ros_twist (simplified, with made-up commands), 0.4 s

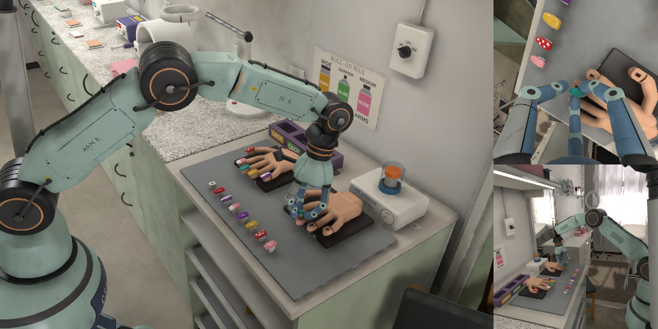R 547 3 960, -21 -9 -97, 90 37 -23, 20, tips 0 -21 147, 15 7 148, -15 7 148. Base. Camera 287 -707 1619, 15 80 -58, 98 -18 -1

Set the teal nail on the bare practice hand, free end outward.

twist: {linear: {x: -0.001, y: 0.000, z: -0.007}, angular: {x: 0.00, y: 0.00, z: 0.00}}
gripper: {position: 0.017}
thumb: {thumb_x: 0.000, thumb_y: 0.000, thumb_z: 0.000}
index: {index_x: 0.000, index_y: 0.000, index_z: 0.000}
middle: {middle_x: 0.000, middle_y: 0.000, middle_z: 0.000}
cmd_vel: {linear: {x: 0.000, y: 0.000}, angular: {z: 0.000}}
